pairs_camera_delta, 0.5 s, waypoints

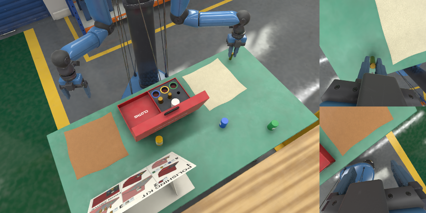R -403 -56 1076, 5 64 77, -100 6 1, 94. L 424 -306 1265, 3 62 78, -100 0 4, 19. Base. Camera 1843, -4 -48 -88

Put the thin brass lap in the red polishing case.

R: position x=+0 y=+0 z=+0 | L: position x=-1 y=-8 z=-15 grip=-12
